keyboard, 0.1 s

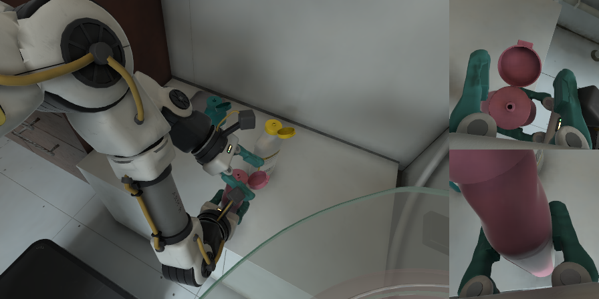R 36 515 262, 39 49 78, 89 -1 -45, 43. L 67 410 259, 76 60 -25, -31 0 -95, 62. Camera 639, 3 78 62, 100 -4 0

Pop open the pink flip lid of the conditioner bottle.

R> d2 s2 q1 x9 L> a4 r9 w1
